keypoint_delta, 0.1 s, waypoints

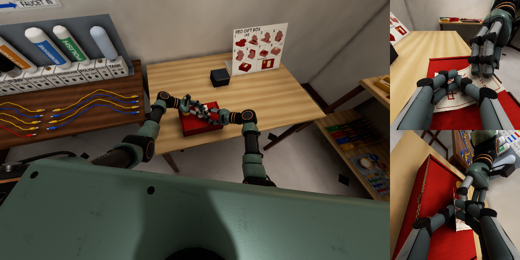R 64 626 419, -81 45 38, -14 -77 63, 0, tips 0 -8 146, 12 8 146, -12 7 146. L 44 637 472, 92 39 3, 2 1 -100, 0, tips 0 7 145, 12 -3 146, -12 0 144. Base. Camera 738, 0 89 46, 100 0 0

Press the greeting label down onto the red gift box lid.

R499497500504516488498482514t500486499i500508500m500509500 L498511497500502500500502500t500498499i500502499m500499501 B500499500
